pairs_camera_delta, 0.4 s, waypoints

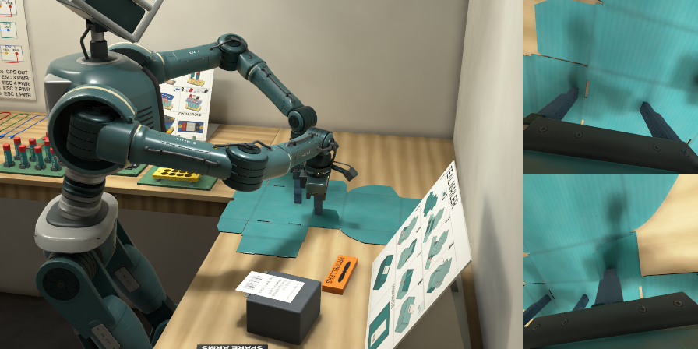R 146 91 1737, 5 82 58, -19 57 -80, 0. L 111 44 1884, 1 92 38, -21 38 -90, 110. Base. Camera 779, 0 -92 -38

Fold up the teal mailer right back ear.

R: position x=+3 y=+4 z=+2 rotation rx=+0.0 ry=-0.1 rz=+0.2 | L: position x=-1 y=+15 z=+4 rotation rx=+0.0 ry=+0.1 rz=+0.3 grip=+1 | base forward=+0 left=+0 turn_left=+0.0
